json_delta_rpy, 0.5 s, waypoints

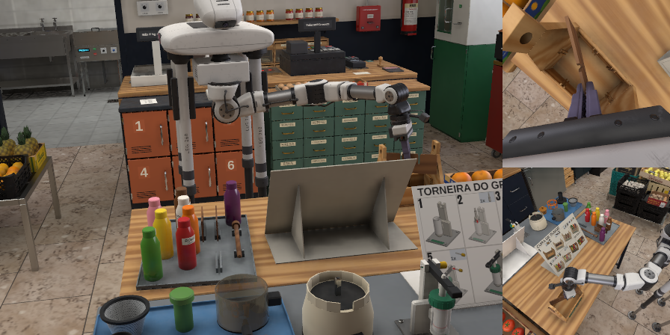R 666 559 156, 16 16 -97, 81 -59 3, 3. Base. Camera 2371 -331 776, -93 18 -33, 21 98 -4

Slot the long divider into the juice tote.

{"arm": {"position": {"x": 1.3, "y": -4.6, "z": -18.6}, "rotation": {"roll": -1.0, "pitch": 2.8, "yaw": 15.7}, "grip": 0.00}, "base": {"forward": -0.6, "left": 0.2, "turn_left": 0.0}}
